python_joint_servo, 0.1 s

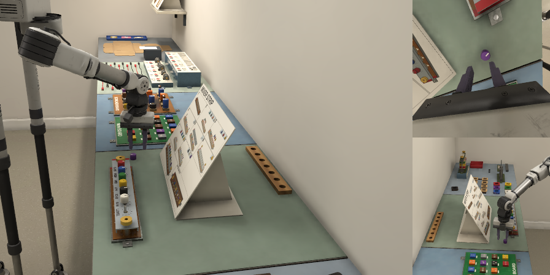R joints 74 103 -113 132 -95 64 143, 574 -80 44, 0 0 -100, -100 -6 0, 36. Torso joints 675. Base. Camera 847 -1468 670, -2 92 -39, 100 4 4
arm.servo_j([1.297, 1.803, -1.964, 2.311, -1.657, 1.125, 2.494])
arm.gripper.move(0.036)
torso.move(0.675)
base.move(0.000, 0.000, 0.000)

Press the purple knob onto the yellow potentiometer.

arm.servo_j([1.355, 1.813, -1.977, 2.329, -1.666, 1.113, 2.452])
torso.move(0.671)
